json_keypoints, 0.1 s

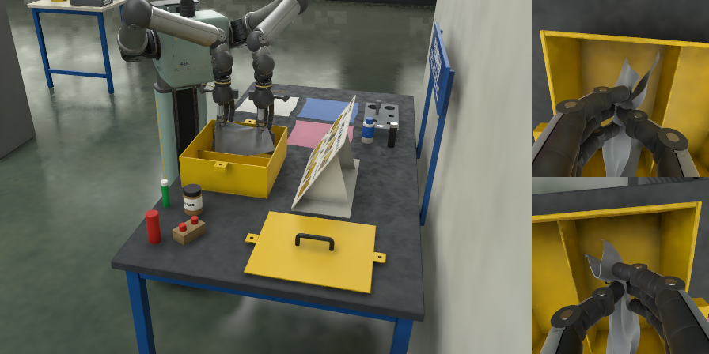R 433 -17 156, -1 -1 -100, -75 66 0, 0, tips 0 -5 144, 23 1 145, 0 12 148, -23 16 146. L 533 99 156, 0 0 -100, 75 -66 0, 0, tips 0 5 145, 23 0 145, 0 -12 149, -23 -6 145. Base. Camera 2058 -697 912, -77 41 -49, 46 89 1
{"right": {"points": [433.8, -15.9, 275.5, 440.4, -23.9, 155.6, 425.3, -10.8, 155.5], "thumb": [0.0, -4.7, 144.4], "index": [23.0, 0.6, 145.1], "middle": [0.0, 12.0, 147.9], "ring": [-23.0, 16.1, 145.6]}, "left": {"points": [532.8, 99.0, 276.1, 540.3, 92.4, 156.1, 525.3, 105.6, 156.1], "thumb": [0.0, 4.8, 145.5], "index": [23.0, -0.3, 145.2], "middle": [0.0, -11.9, 148.7], "ring": [-23.0, -5.5, 145.3]}, "base": [0.0, 0.0, 0.000]}

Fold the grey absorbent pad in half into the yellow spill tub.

{"right": {"points": [439.7, -21.1, 253.8, 446.5, -29.1, 133.9, 431.2, -15.7, 133.8], "thumb": [0.0, 2.2, 141.0], "index": [23.0, 0.5, 145.0], "middle": [0.0, 3.9, 145.1], "ring": [-23.0, 15.8, 145.4]}, "left": {"points": [539.0, 94.6, 253.5, 546.8, 87.9, 133.5, 531.7, 101.1, 133.5], "thumb": [0.0, -3.4, 141.7], "index": [23.0, 0.8, 145.2], "middle": [0.0, -1.7, 145.3], "ring": [-23.0, -4.8, 145.7]}}
